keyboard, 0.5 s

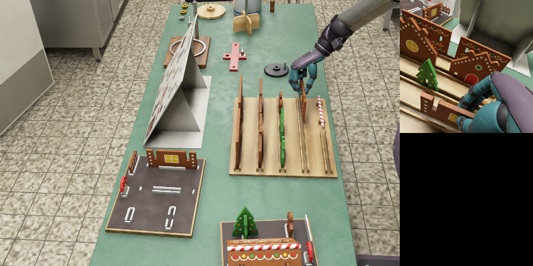R 281 944 1311, -3 95 -30, -100 0 10, 3, tips 14 36 124, 23 54 126, 6 55 125, -10 42 57, -22 41 51. Base. Camera 1058, -4 64 76, 100 6 0

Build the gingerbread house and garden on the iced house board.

> a42 r85 s31 k1 e9 j2 x3
